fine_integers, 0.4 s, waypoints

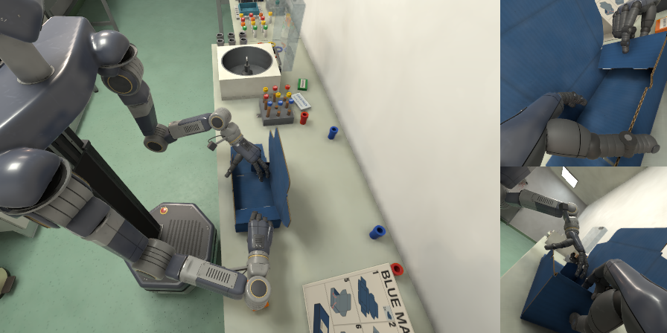R 490 -116 60, 2 67 -74, 3 74 67, 24, tips 15 20 124, 15 74 125, 6 44 74, -10 40 66, -22 39 59. L 466 99 45, 8 -17 -98, -88 45 -15, 96, tips 91 8 95, 33 -106 122, 7 -120 121, -10 -41 66, -21 -39 60. Base. Camera 487 -425 838, -2 57 -82, 100 3 0
49050,-11643,6042,471,29252,11246,2377,1503,1996,12430,1518,7365,12528,629,4383,7403,-968,3990,6580,-2153,3860,5942,46615,9857,4453,16057,-26585,2881,9600,9075,809,9480,3333,-10638,12194,679,-12039,12125,-993,-4062,6632,-2078,-3888,5978,0,0,0

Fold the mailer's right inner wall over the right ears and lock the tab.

49149,-11626,5918,473,29266,11242,2244,1551,2091,12426,1534,7173,12514,643,4393,7403,-972,3984,6583,-2133,3862,5951,46658,9838,3470,16283,-26807,2802,9600,7048,564,11242,3321,-10682,12249,684,-12042,12120,-1007,-4083,6584,-2088,-3898,6001,-1,4,-1
